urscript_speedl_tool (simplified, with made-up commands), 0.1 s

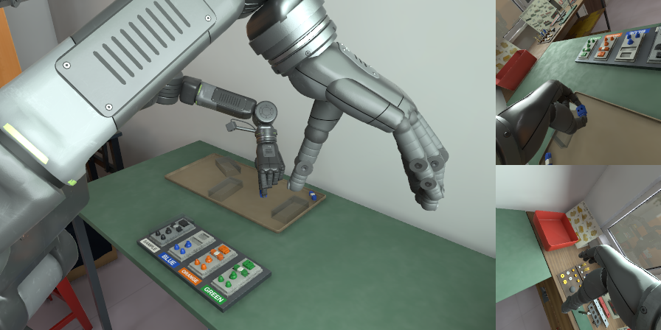R 100 189 332, 0 100 0, 99 0 -14, 96, tips 15 -12 123, 21 106 124, 4 106 125, -13 107 122, -28 104 102. L 25 580 990, -6 100 0, -15 0 99, 12, tips 15 -29 124, 16 -66 125, 7 -45 62, -10 -42 56, -22 -42 51. Base. Camera 661, -1 45 89, 100 3 0

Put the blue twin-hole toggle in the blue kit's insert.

right: speedl(in_tool([0.000, 0.000, 0.000, 0.00, 0.00, 0.00]), a=5)
right: rq_move(0)
right: set_thumb([0.000, 0.000, 0.000])
right: set_index([0.000, 0.000, 0.000])
right: set_middle([0.000, 0.000, 0.000])
right: set_ring([0.000, 0.000, 0.000])
right: set_little([0.000, 0.000, 0.000])
left: speedl(in_tool([0.081, -0.074, 0.004, -0.15, 0.06, 1.25]), a=5)
left: rq_move(255)
left: set_thumb([0.000, 0.000, 0.000])
left: set_index([0.000, 0.000, 0.000])
left: set_middle([0.000, 0.000, 0.000])
left: set_ring([0.000, 0.000, 0.000])
left: set_little([0.000, 0.000, 0.000])
set_base([0.000, 0.000, 0.00])
